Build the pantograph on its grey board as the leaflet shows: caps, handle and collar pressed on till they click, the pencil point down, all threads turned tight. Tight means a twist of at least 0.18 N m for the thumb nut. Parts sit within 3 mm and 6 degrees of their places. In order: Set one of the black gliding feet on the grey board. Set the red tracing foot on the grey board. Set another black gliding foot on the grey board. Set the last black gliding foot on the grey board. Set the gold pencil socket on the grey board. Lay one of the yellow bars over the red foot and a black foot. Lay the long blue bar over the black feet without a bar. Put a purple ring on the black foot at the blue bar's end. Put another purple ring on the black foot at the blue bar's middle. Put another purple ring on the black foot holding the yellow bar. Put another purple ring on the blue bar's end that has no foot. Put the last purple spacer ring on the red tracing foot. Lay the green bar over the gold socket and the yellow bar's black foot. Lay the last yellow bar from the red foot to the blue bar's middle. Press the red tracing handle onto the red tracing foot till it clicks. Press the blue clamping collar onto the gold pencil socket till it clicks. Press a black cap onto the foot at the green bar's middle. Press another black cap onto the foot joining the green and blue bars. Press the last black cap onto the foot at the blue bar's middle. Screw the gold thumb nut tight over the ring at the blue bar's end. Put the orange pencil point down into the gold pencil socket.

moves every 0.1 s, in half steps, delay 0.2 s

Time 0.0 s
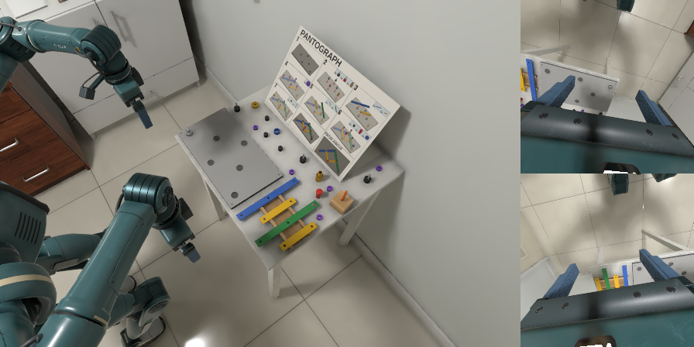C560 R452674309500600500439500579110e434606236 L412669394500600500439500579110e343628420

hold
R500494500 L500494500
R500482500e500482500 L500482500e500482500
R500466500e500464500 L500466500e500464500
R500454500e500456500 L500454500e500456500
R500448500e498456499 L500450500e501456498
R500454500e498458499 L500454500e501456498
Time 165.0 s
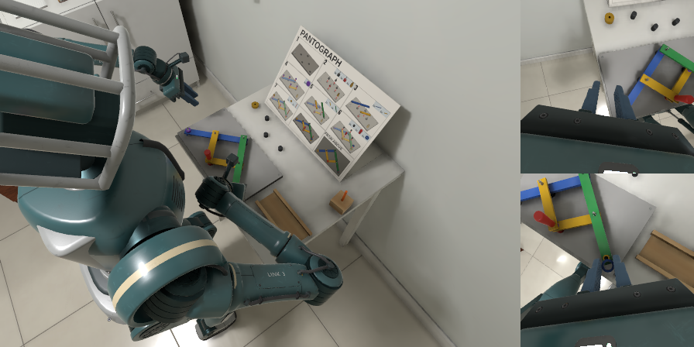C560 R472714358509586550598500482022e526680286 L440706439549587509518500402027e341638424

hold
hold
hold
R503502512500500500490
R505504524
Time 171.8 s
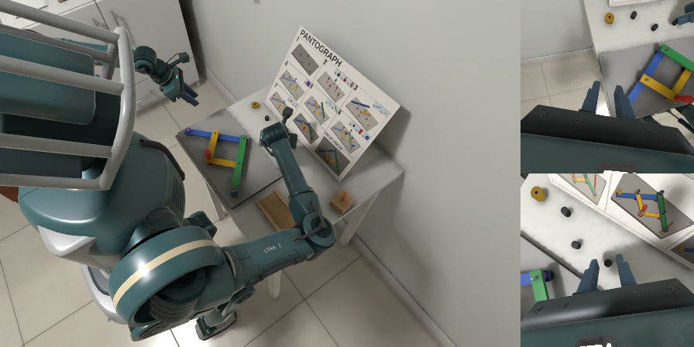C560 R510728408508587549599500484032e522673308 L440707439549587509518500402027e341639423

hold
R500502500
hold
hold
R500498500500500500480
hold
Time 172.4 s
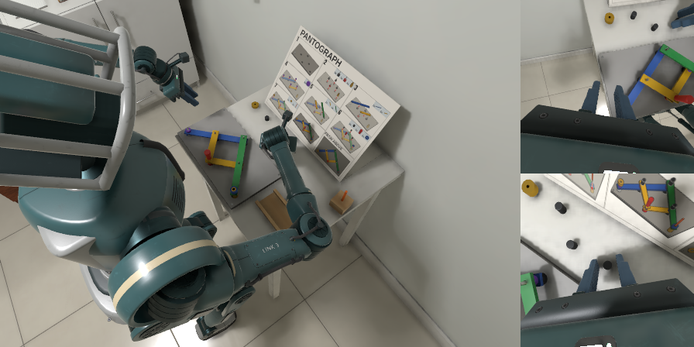C560 R510731408508587549599500484032e522674309 L440706439549587509518500402027e341639423

R500500500
hold
R500500500
R495484496
R488464488500500500496
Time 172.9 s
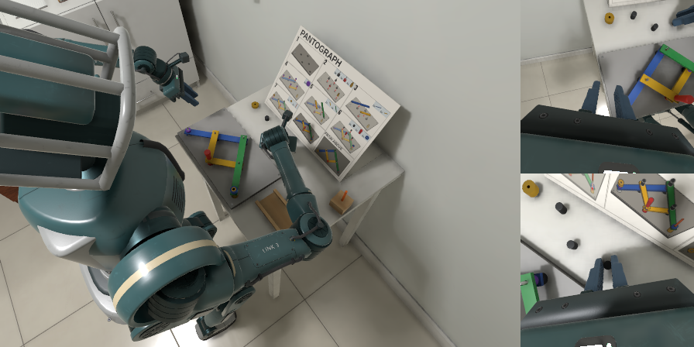C560 R510731408509587549599500484015e522674309 L440706439549587509518500402027e341639423

R465458465
R440464441501502498500
R425466426
R422468423
R428472430
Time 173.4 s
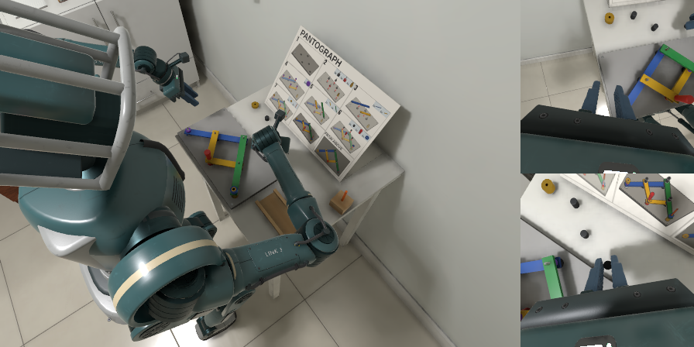C560 R500721399510586550599499483015e526673302 L440706439549587509518500402027e341639423

R440478441
R458486460
R476492479e502496501
R489496491
R493498495
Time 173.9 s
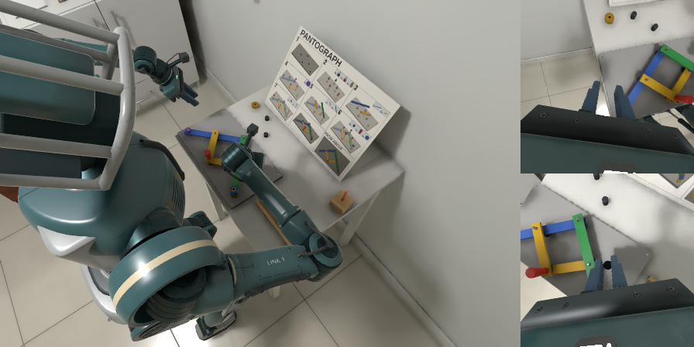C560 R484715383509586549598499483015e526674298 L440706439549587509518500402027e341638423

hold
hold
R493502506500500500490
R485504513
R479504519
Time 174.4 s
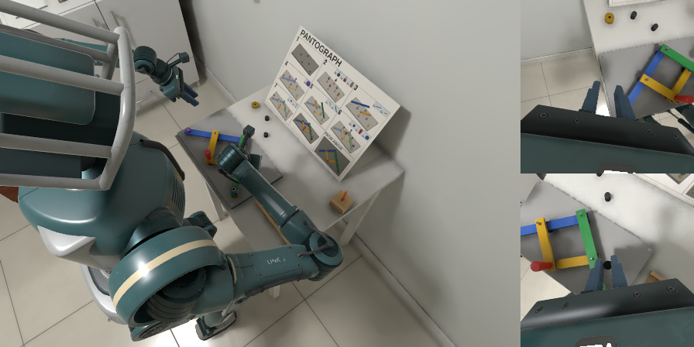C560 R483715382509586549599499483015e526674299 L440706439549587509518500402027e341638423

R473504523
R476506520
R482506516
R489506510
R493506506
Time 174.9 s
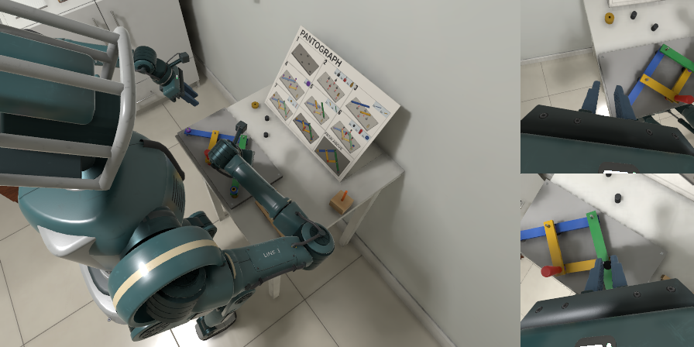C560 R477716387509587549599499483015e522676306 L440707439549587509518500402027e341638423

R497504501
R500504500
hold
hold
hold
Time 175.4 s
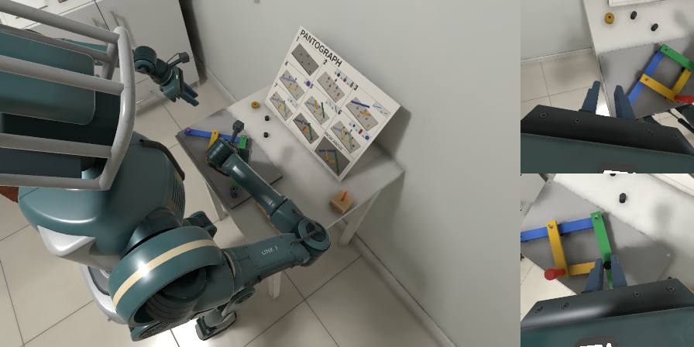C560 R475717389509586549599499483015e521677306 L440706439549587509518500402027e341638423

hold
R499502497
R499504497
R500508500
R500510500
R500510500
R502512501
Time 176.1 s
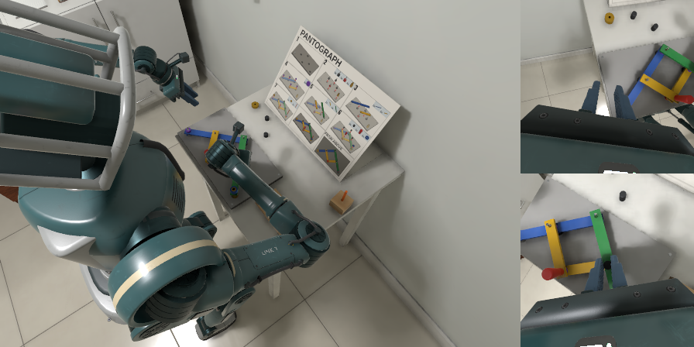C560 R475719388509587549599499483015e521678306 L440706439549587509518500402027e341638423

R500514500
R500518500
R501524498
R501528498
R501530498
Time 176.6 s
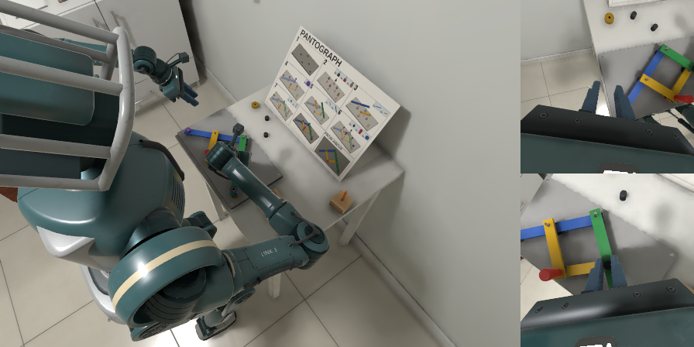C560 R475720389510586551599499483015e521678305 L440706439549587509518500402027e341638424

R501532498
R501530498
R501520498
R501510498
R501508498
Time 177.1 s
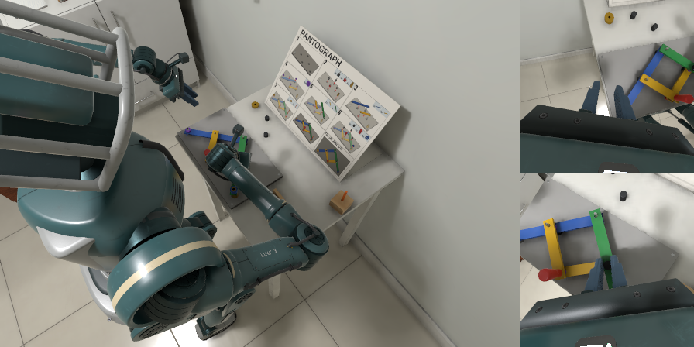C560 R475720389510585551599499483015e521679305 L440707439549587509518500402027e341638424

hold
hold
hold
R500500500500500500500
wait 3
R500500500500500500510 L500500500500500500503
hold
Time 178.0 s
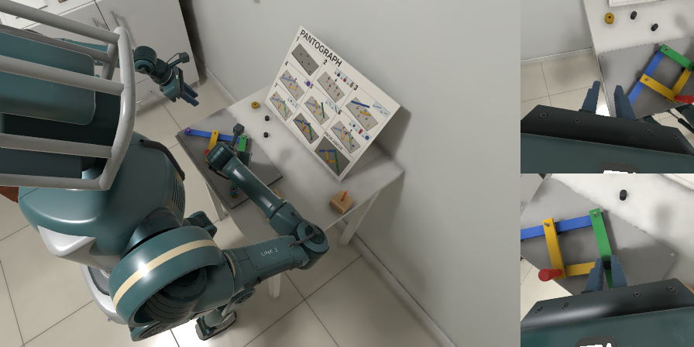C560 R475720389509586550599499483015e521678305 L440706439549587509518500402027e341639423

hold
hold
L502500501
R501480498 L522504501500504500500
R505454493 L546510500500508500500
R533458464500504500500 L578518501500512500500
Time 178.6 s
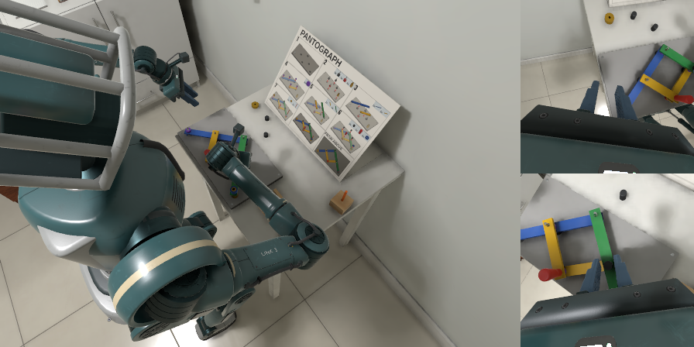C560 R475719388509586550599499483025e521678306 L440706439549587508518500402030e343638425

R565478430500508500500 L605522500500518500500
R587492411500512500500 L621522498500520500500
R588498407499512502500 L620522500500520500500
R587498405499510502500 L617522501501520498500
R590498404498510499500e520458365 L618522499501520498500e625502528
